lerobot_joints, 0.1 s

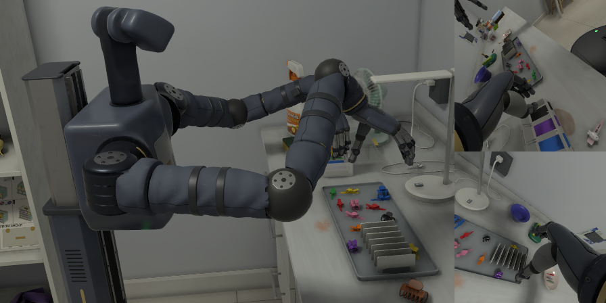R joints 87 11 -62 86 49 -102 61, 602 3 238, 0 0 -100, 100 0 0, 96, tips 15 -12 123, 21 106 124, 4 106 125, -13 107 122, -28 104 102. L joints 47 54 -25 76 96 -101 -73, 518 388 82, 0 0 -100, -8 100 0, 18, tips 15 -30 124, 21 -63 126, 4 -63 125, -12 -64 122, -28 -66 109. Torso joints 556. Base. Camera 416 -1128 753, -12 91 -39, 99 10 -8
{"right_j1.pos": 86.7, "right_j2.pos": 11.3, "right_j3.pos": -62.4, "right_j4.pos": 86.4, "right_j5.pos": 48.6, "right_j6.pos": -101.6, "right_j7.pos": 60.8, "right_grip.pos": 100, "right_thumb_x.pos": 14.9, "right_thumb_y.pos": -11.9, "right_thumb_z.pos": 123.1, "right_index_x.pos": 21.1, "right_index_y.pos": 105.6, "right_index_z.pos": 124.2, "right_middle_x.pos": 3.9, "right_middle_y.pos": 106.2, "right_middle_z.pos": 125.3, "right_ring_x.pos": -12.6, "right_ring_y.pos": 106.7, "right_ring_z.pos": 121.6, "right_little_x.pos": -28.2, "right_little_y.pos": 104.3, "right_little_z.pos": 102.2, "left_j1.pos": 47.3, "left_j2.pos": 54.3, "left_j3.pos": -24.6, "left_j4.pos": 75.8, "left_j5.pos": 96.5, "left_j6.pos": -101.4, "left_j7.pos": -72.7, "left_grip.pos": 19, "left_thumb_x.pos": 14.7, "left_thumb_y.pos": -30.2, "left_thumb_z.pos": 124.2, "left_index_x.pos": 21.0, "left_index_y.pos": -63.2, "left_index_z.pos": 125.8, "left_middle_x.pos": 4.1, "left_middle_y.pos": -63.2, "left_middle_z.pos": 125.1, "left_ring_x.pos": -12.5, "left_ring_y.pos": -63.8, "left_ring_z.pos": 121.7, "left_little_x.pos": -27.8, "left_little_y.pos": -66.1, "left_little_z.pos": 109.3, "t1.pos": 555.7, "forward.pos": 0.0, "left.pos": 0.0, "turn_left.pos": 0.0}

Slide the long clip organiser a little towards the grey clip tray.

{"right_j1.pos": 86.7, "right_j2.pos": 11.3, "right_j3.pos": -62.4, "right_j4.pos": 86.4, "right_j5.pos": 48.6, "right_j6.pos": -101.6, "right_j7.pos": 60.8, "right_grip.pos": 100, "right_thumb_x.pos": 14.9, "right_thumb_y.pos": -11.9, "right_thumb_z.pos": 123.1, "right_index_x.pos": 21.1, "right_index_y.pos": 105.6, "right_index_z.pos": 124.3, "right_middle_x.pos": 3.9, "right_middle_y.pos": 106.2, "right_middle_z.pos": 125.3, "right_ring_x.pos": -12.6, "right_ring_y.pos": 106.7, "right_ring_z.pos": 121.6, "right_little_x.pos": -28.2, "right_little_y.pos": 104.3, "right_little_z.pos": 102.2, "left_j1.pos": 46.9, "left_j2.pos": 54.3, "left_j3.pos": -24.5, "left_j4.pos": 75.8, "left_j5.pos": 96.3, "left_j6.pos": -101.0, "left_j7.pos": -72.9, "left_grip.pos": 19, "left_thumb_x.pos": 14.6, "left_thumb_y.pos": -30.6, "left_thumb_z.pos": 124.9, "left_index_x.pos": 21.0, "left_index_y.pos": -63.4, "left_index_z.pos": 125.8, "left_middle_x.pos": 4.1, "left_middle_y.pos": -62.9, "left_middle_z.pos": 125.3, "left_ring_x.pos": -12.5, "left_ring_y.pos": -64.3, "left_ring_z.pos": 121.8, "left_little_x.pos": -27.7, "left_little_y.pos": -65.4, "left_little_z.pos": 109.3, "t1.pos": 555.6, "forward.pos": 0.0, "left.pos": 0.0, "turn_left.pos": 0.0}
